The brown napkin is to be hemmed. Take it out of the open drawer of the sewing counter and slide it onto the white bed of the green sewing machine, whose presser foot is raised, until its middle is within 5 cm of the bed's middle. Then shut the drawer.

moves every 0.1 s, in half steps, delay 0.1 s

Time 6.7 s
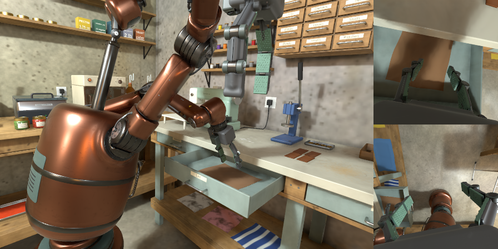C512 R525506334500600500447500415138e505475414 L551585462537588528560500420077e459518503

L530554504
L537568507
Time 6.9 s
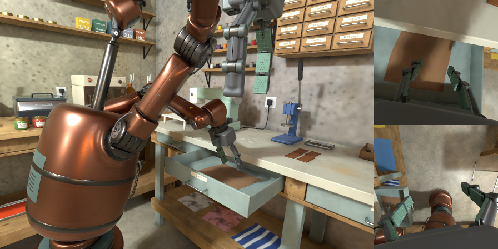C512 R525506334500600500447500415138e505475414 L552587462537588528560500420077e459520502

L539572509
L537572509
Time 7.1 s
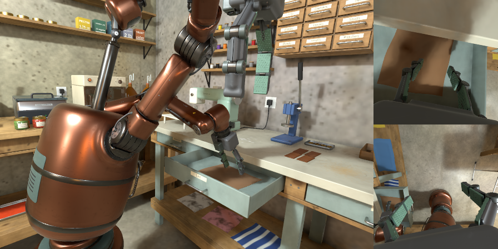C512 R525506334500600500447500415138e505475414 L555591462537589528560500420077e461524501

L527562506
L518550504
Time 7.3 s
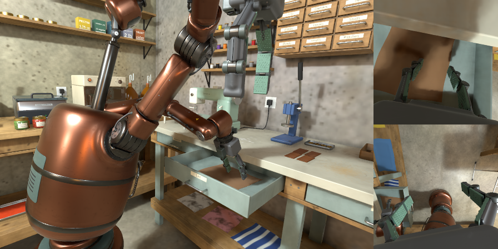C512 R525506334500600500447500415138e505475414 L558598463537589528560500420077e462530499

L509540505
L505532505
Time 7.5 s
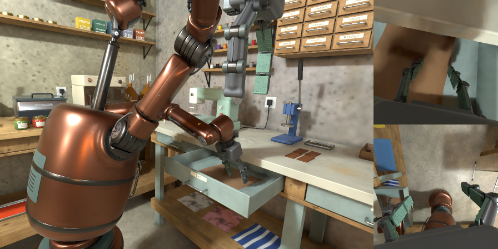C512 R526506334500600500447500415138e505475414 L560603464537589528560500420077e463534497

L504520503
hold
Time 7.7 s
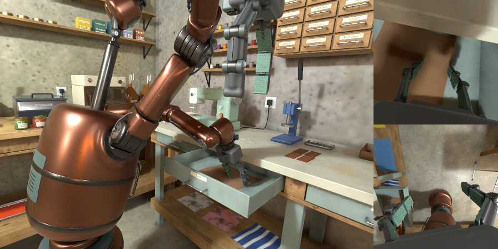C512 R525506334500600500447500415138e505475414 L560605464537588528560500420077e463535497

L498506500500500500497
hold
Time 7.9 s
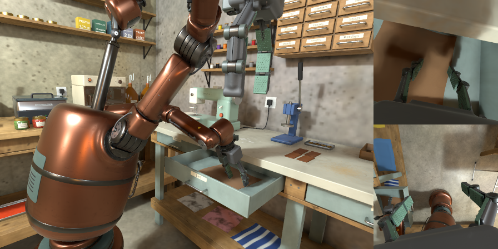C512 R525506334500600500447500415138e505475414 L560605464538588528560500420077e463536497

L498506500500500500496
hold
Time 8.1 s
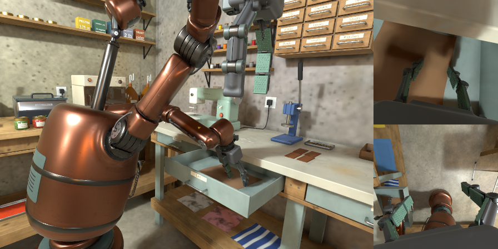C512 R525506334500600500447500415138e505475414 L560605464538588528560500420074e463536497

hold
hold
L489508492e498490502
